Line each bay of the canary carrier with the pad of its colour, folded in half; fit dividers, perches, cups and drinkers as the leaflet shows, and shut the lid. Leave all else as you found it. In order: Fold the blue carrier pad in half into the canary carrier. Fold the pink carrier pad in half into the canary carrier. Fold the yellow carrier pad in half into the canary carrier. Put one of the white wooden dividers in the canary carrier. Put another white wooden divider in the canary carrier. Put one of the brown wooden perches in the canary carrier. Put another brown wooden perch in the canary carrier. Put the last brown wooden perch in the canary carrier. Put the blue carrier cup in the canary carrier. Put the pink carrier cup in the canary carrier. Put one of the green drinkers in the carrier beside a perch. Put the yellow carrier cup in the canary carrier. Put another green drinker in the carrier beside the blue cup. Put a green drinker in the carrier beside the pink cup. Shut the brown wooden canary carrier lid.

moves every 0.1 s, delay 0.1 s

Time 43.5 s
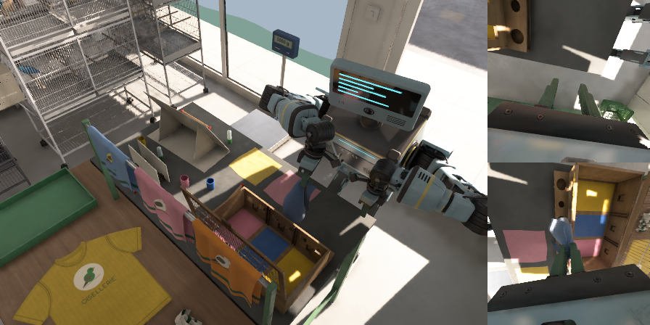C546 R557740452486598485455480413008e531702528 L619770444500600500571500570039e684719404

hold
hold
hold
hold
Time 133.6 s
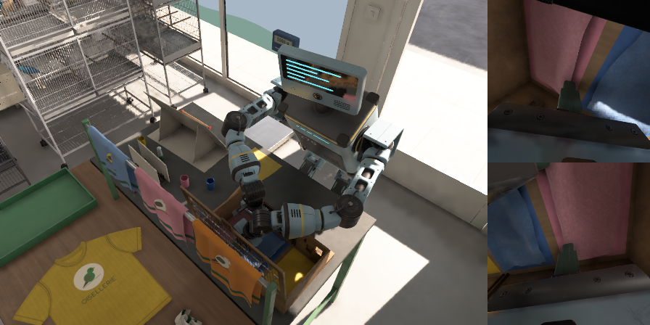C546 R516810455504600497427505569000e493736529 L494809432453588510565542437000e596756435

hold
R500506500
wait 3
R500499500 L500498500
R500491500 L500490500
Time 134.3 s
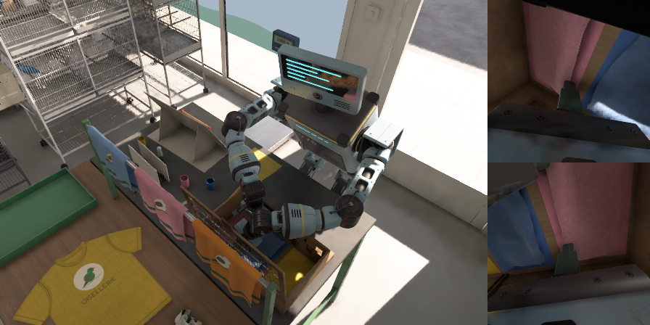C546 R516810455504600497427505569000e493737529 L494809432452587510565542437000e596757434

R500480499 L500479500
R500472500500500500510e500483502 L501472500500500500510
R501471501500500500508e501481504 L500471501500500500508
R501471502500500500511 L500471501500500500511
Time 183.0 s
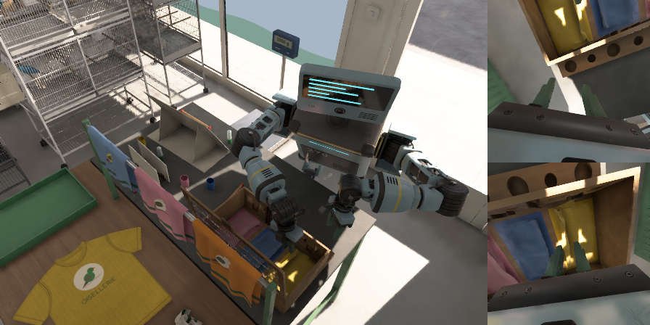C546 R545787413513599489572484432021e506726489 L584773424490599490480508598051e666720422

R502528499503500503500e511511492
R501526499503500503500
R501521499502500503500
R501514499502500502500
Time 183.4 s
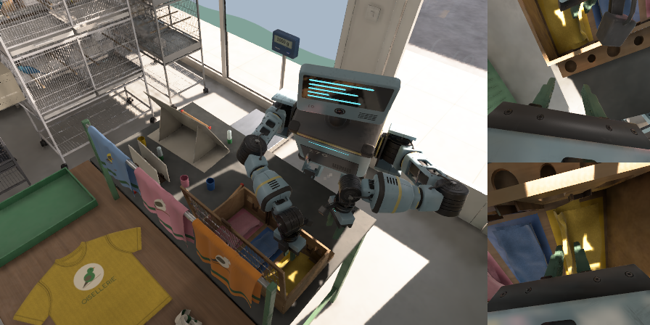C546 R547799413507600494573491432021e511732485 L583773424490599490480507598051e666720422

R501507499
hold
hold
hold
R497494498497500500503
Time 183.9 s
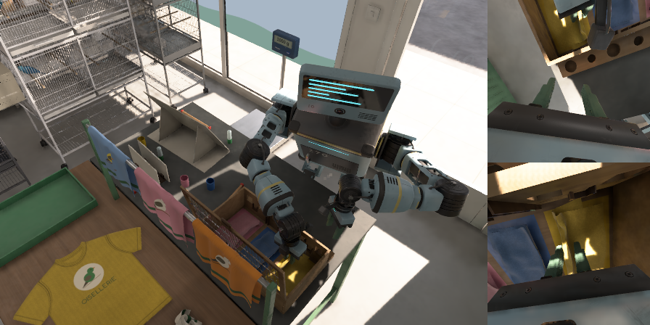C546 R547803413505600496573494432021e513734484 L583773424490599490480508598051e666720422

R495489496495501499507
R490485493492501498500
R486485490490501498500 L499500500500500500496
R482490488488502498500e481493512 L493500499501496500500
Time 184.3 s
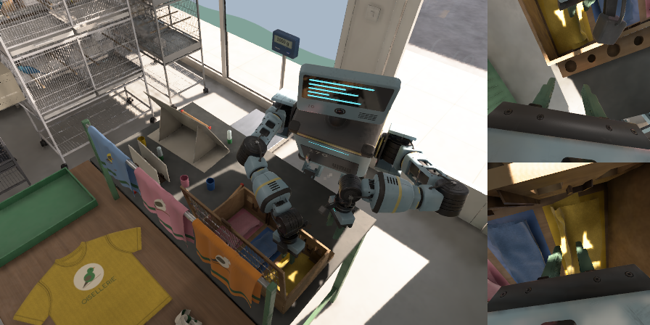C546 R546800411506599491572489432028e509732486 L583773424490599490480507598051e666720422

R481496487487502497500e481495512 L486500497503492500496
R479498487487502497500e480502511 L480500495504488499500
R479499487487502497500e480505512 L475500493505485499495
R481505488488502497500e483507510 L472500493506484500500
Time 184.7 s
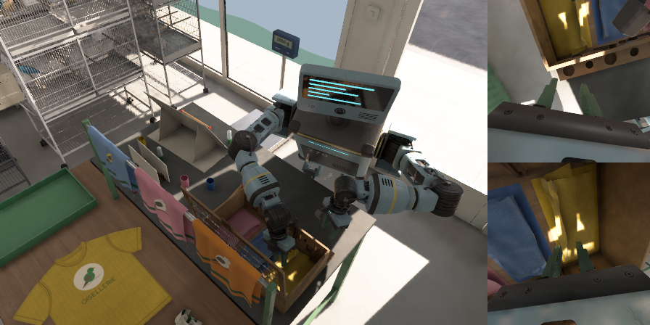C546 R536796405510595470569472434028e501730491 L578773423491599493469504595043e660719422

R483512489490502498500e487509509 L472501493506484500495
R488512492492501499500 L472501493505484500500
R493509496495501500500 L472503494505484500494
R497506498498501500500 L475512495505486500500
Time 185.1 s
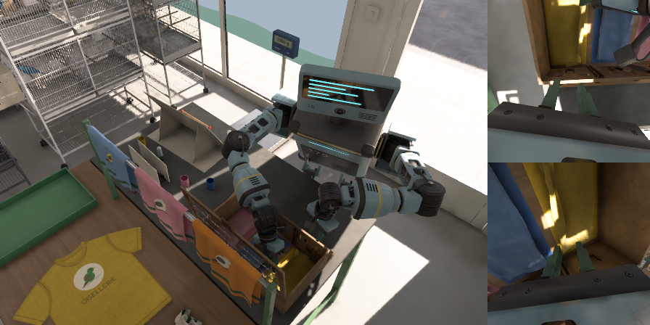C546 R529800400512589455566459437028e495734495 L566773420493600500447496584033e647720422

L478520495503489500494e478509502
L482525496503491500500e481509502
L484526498502492500500
L489530499501495499500
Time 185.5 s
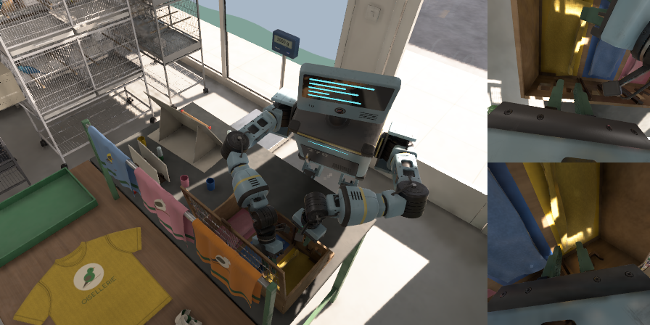C546 R529801400512588454566458438028e495735495 L556780418493600505432492573021e636724423

L494530499501497500500
L498532500
R500500500 L499531500500500500497
L499525500499500500497
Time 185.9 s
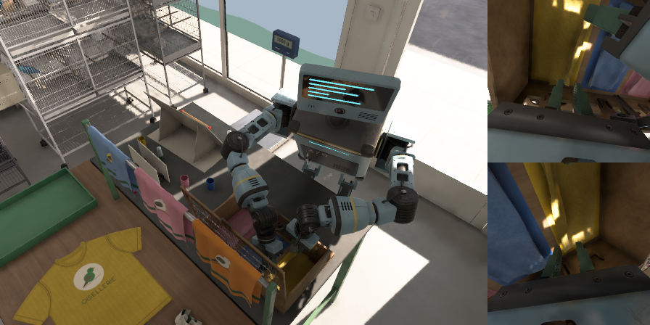C546 R529801400512588454566458437028e495735495 L552794418493600507428491569021e632732423

L499517500
L501508500500500500500
hold
hold
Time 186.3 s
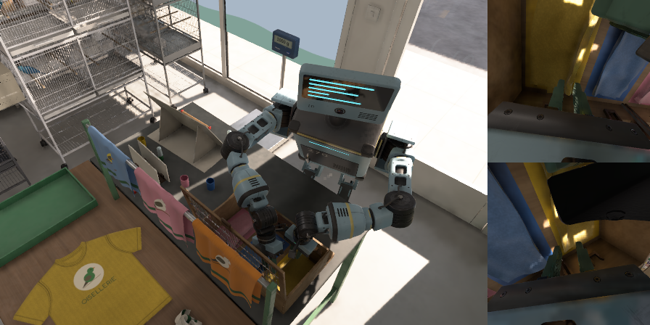C546 R528801400512588454566458437028e494735495 L552802418493600506428491569018e632736422

hold
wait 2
R500506500 L499505500e498498501
R500512500500500500496 L499511501e498501501
R501514499 L500513501e499505500
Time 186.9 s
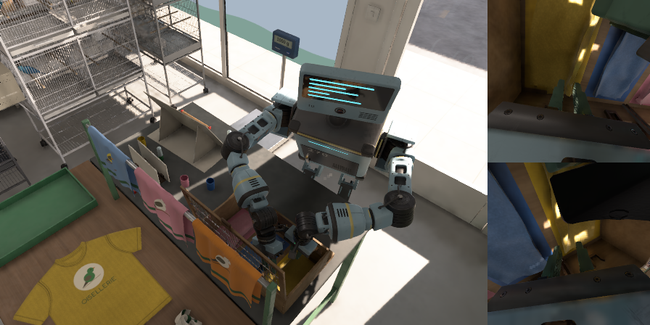C546 R529803400512588454566458438028e495735495 L552803418493600506428491569018e632736422

R501512498 L500512500
R502510498 L500510500
R502507498 L500508499
R501505499 L500506500
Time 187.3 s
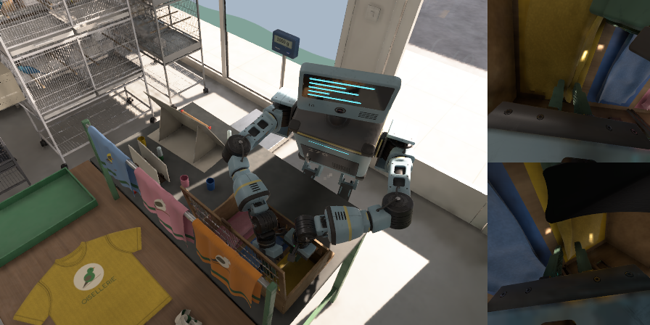C546 R529808399512588454566458437024e496738494 L552808418493600506428491569018e631738422

R500503499500500500476 L500503500500500500482
hold
R501504498
hold
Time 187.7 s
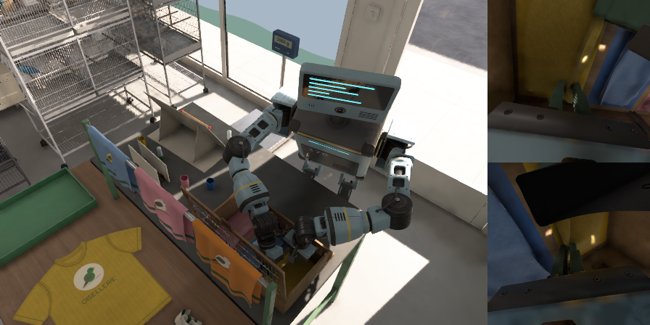C546 R529809399512588454566458437003e496739494 L552809418493600506428491569018e631739422

R501501500 L500500500
hold
hold
hold
R501497499 L501497500500501500500
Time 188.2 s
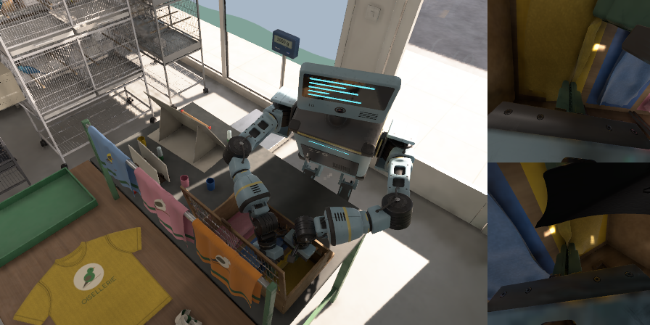C546 R530809398512588454566458438002e496739493 L552809418493600506428491569002e631739422

R502493498501501500500 L502492500500502500500
R504487496501503500500 L502486499500502500500
R505483494501503500500 L502483499500503500500
R505482494501503500500 L503481499500503500500
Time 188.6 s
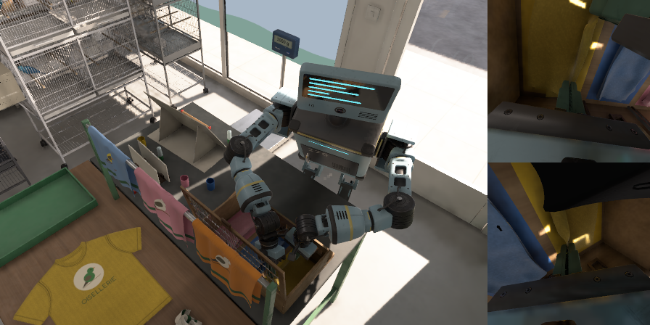C546 R531805397511588454564459435002e498738493 L553805418494600506430491571002e632737422

R504483495501502500500 L503482499500502500500
R504482496 L503482499
R505482496501500500500 L503482500501501500500
R505482497501499500500 L503481500501500501500
